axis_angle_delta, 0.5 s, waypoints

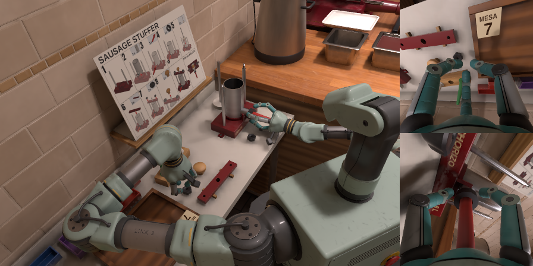R 668 -150 73, 84 55 0, 2 -4 100, 55, tips 0 -35 146, 31 17 146, -31 18 146. L 409 258 125, 13 -8 -99, -77 62 -15, 17, tips 0 17 146, 14 -9 146, -14 -8 146. Base. Camera -218 365 921, 70 -22 -68, -38 -92 -10

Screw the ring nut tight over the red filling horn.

right position: 0.1 0.0 0.0; rotation: 0.17 0.22 -0.96 0.3; gripper: 3.6; thumb: 0.0 0.8 0.0; index: -0.8 -0.4 -0.1; middle: 0.8 -0.5 -0.1
left position: 0.0 0.0 0.0; gripper: 1.7; thumb: 0.0 -0.1 0.0; index: 0.0 0.0 0.0; middle: 0.0 0.0 0.0
base: 0.0 0.0 0.0
